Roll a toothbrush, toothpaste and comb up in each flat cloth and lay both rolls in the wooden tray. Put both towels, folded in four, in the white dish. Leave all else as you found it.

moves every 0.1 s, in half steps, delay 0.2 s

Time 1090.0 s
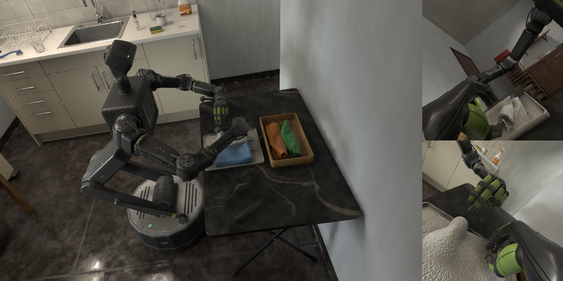C541 R498747540500597526500474597002t516539622i523557624m506557624r490540564l479539557e446708452 L473739551500562421500579562040t515481624i523426625m506426625r490459566l479461560e421733653

R500462494i501504501r500500502l500500502 L479502472
R501464487 L486504474
R502466474r500500501l500500501 L489504473
R502466463 L491506472
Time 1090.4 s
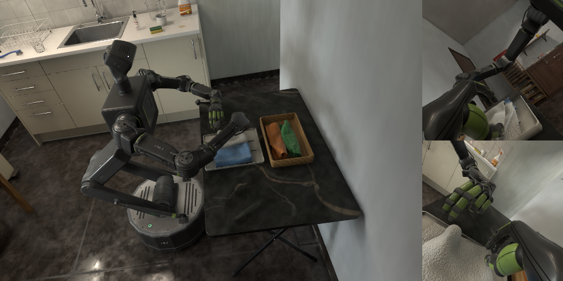C541 R498738539500597526500474597011t515534624i524560625m506560625r490540565l479539558e447705451 L468740545500562421500579562040t515481624i523426625m506426625r490459566l479461560e421734652

R504466452 L491508472
R508468442 L492508473e510504487
R509470432 L495508476e510502487
R511470425 L498508479e508506486
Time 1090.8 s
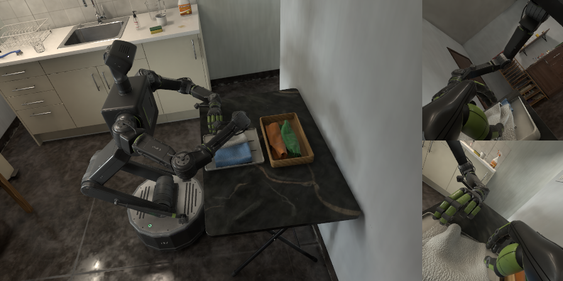C541 R499732528500597526500474597012t515534624i524560625m506560626r490540566l478539559e444702447 L467742539500562421500579562040t515481624i523426625m506425625r490459566l479461560e422736649

R512472418 L498506484e505506489
R510474419 L497502494
R506482447
hold
